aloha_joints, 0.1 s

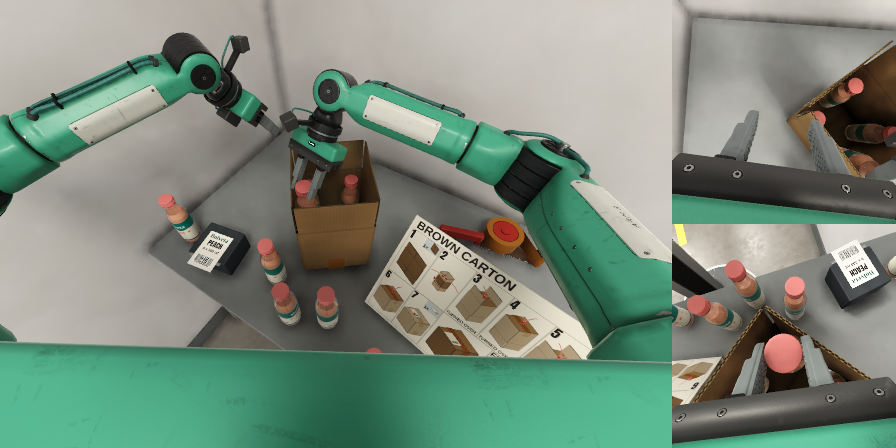R joints 73 11 -76 80 101 -88 -76, 545 86 309, -39 33 -86, 62 79 2, 37. L joints 76 46 -74 99 74 -67 13, 689 185 368, 41 -33 -85, -62 -78 0, 55. Torso joints 765. Base. Head 2 55. Camera 127 3 784, 56 2 -82, 3 -100 0
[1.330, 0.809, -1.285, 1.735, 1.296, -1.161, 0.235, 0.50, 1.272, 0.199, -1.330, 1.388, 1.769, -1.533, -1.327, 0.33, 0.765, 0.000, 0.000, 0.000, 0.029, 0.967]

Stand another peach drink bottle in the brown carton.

[1.330, 0.808, -1.284, 1.732, 1.298, -1.161, 0.232, 0.50, 1.243, 0.200, -1.349, 1.376, 1.747, -1.524, -1.342, 0.24, 0.764, 0.000, 0.000, 0.000, 0.031, 0.966]
